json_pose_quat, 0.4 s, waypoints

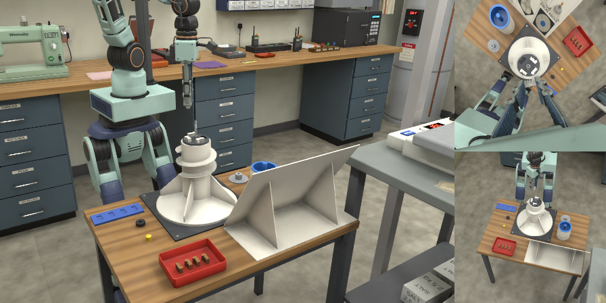R 404 22 389, 0 -1 -100, 75 -66 0, 27. Base. Camera 1421 -655 737, -71 58 -40, 63 77 1
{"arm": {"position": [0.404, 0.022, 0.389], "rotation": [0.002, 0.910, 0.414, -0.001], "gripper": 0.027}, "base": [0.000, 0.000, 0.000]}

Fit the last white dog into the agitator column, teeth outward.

{"arm": {"position": [0.419, 0.061, 0.362], "rotation": [0.003, 0.835, 0.550, 0.001], "gripper": 0.015}, "base": [-0.001, 0.000, 0.000]}
